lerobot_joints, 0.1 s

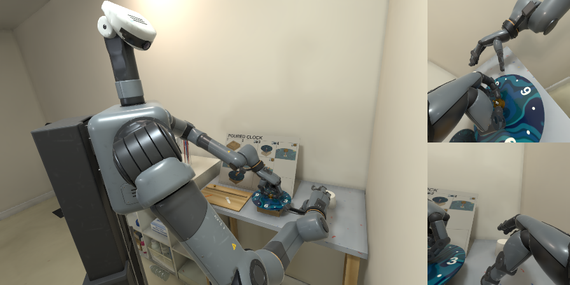R joints 20 24 -46 73 0 13 64, 626 2 77, 29 75 -60, 79 16 59, 96, tips 17 -13 122, 29 104 124, 6 107 125, -18 107 121. L joints 36 60 -68 112 38 -39 31, 522 114 59, 0 0 -100, -74 67 0, 7, tips 16 -30 107, 25 -61 109, 6 -45 64, -14 -43 56. Torso joints 777. Base. Camera 105 -595 592, 24 92 -30, 95 -28 -11
{"right_j1.pos": 19.9, "right_j2.pos": 24.0, "right_j3.pos": -45.6, "right_j4.pos": 72.6, "right_j5.pos": 0.2, "right_j6.pos": 13.1, "right_j7.pos": 64.3, "right_grip.pos": 100, "right_thumb_x.pos": 16.8, "right_thumb_y.pos": -13.1, "right_thumb_z.pos": 121.7, "right_index_x.pos": 28.9, "right_index_y.pos": 104.3, "right_index_z.pos": 124.1, "right_middle_x.pos": 5.6, "right_middle_y.pos": 107.1, "right_middle_z.pos": 124.7, "right_ring_x.pos": -18.0, "right_ring_y.pos": 106.9, "right_ring_z.pos": 121.4, "left_j1.pos": 36.1, "left_j2.pos": 59.6, "left_j3.pos": -68.2, "left_j4.pos": 112.3, "left_j5.pos": 37.9, "left_j6.pos": -38.8, "left_j7.pos": 30.5, "left_grip.pos": 7, "left_thumb_x.pos": 16.3, "left_thumb_y.pos": -29.8, "left_thumb_z.pos": 107.0, "left_index_x.pos": 25.3, "left_index_y.pos": -61.5, "left_index_z.pos": 108.7, "left_middle_x.pos": 5.6, "left_middle_y.pos": -45.2, "left_middle_z.pos": 63.7, "left_ring_x.pos": -13.5, "left_ring_y.pos": -42.7, "left_ring_z.pos": 56.4, "t1.pos": 777.2, "forward.pos": 0.0, "left.pos": 0.0, "turn_left.pos": 0.0}

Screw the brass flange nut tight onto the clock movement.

{"right_j1.pos": 19.8, "right_j2.pos": 24.1, "right_j3.pos": -45.6, "right_j4.pos": 72.7, "right_j5.pos": 0.2, "right_j6.pos": 13.2, "right_j7.pos": 64.4, "right_grip.pos": 100, "right_thumb_x.pos": 17.0, "right_thumb_y.pos": -12.6, "right_thumb_z.pos": 121.6, "right_index_x.pos": 29.3, "right_index_y.pos": 106.0, "right_index_z.pos": 124.1, "right_middle_x.pos": 5.6, "right_middle_y.pos": 107.4, "right_middle_z.pos": 124.6, "right_ring_x.pos": -17.6, "right_ring_y.pos": 106.9, "right_ring_z.pos": 121.5, "left_j1.pos": 47.9, "left_j2.pos": 62.5, "left_j3.pos": -76.9, "left_j4.pos": 109.7, "left_j5.pos": 65.3, "left_j6.pos": -30.7, "left_j7.pos": 0.3, "left_grip.pos": 0, "left_thumb_x.pos": 18.4, "left_thumb_y.pos": -35.9, "left_thumb_z.pos": 105.1, "left_index_x.pos": 24.3, "left_index_y.pos": -55.4, "left_index_z.pos": 105.7, "left_middle_x.pos": 5.6, "left_middle_y.pos": -45.3, "left_middle_z.pos": 63.7, "left_ring_x.pos": -13.4, "left_ring_y.pos": -42.8, "left_ring_z.pos": 56.2, "t1.pos": 777.1, "forward.pos": -0.1, "left.pos": 0.0, "turn_left.pos": 0.0}
